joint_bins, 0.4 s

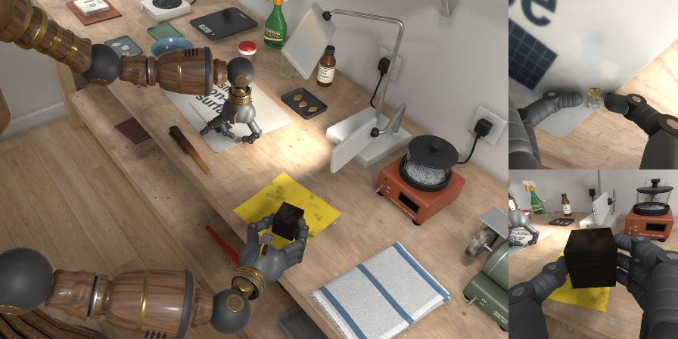R joints 36 -12 39 83 -60 -14, 695 121 1024, 34 94 -9, 94 -34 0, 44, tips 0 -32 145, 23 29 146, 0 29 146, -23 29 146. L joints 21 32 63 30 -88 154, 533 523 883, -1 0 -100, 98 -22 -1, 21, tips 0 21 129, 23 -100 132, 0 -19 130, -23 -102 129. Torso joints 917. Camera 682 -499 1820, -7 70 -72, 99 14 4

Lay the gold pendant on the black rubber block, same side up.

128 128 128 128 128 128 58 128 128 128 128 128 128 128 128 128 128 128 128 128 128 128 128 128 128 23 128 124 127 128 129 129 128 132 127 128 128 128 128
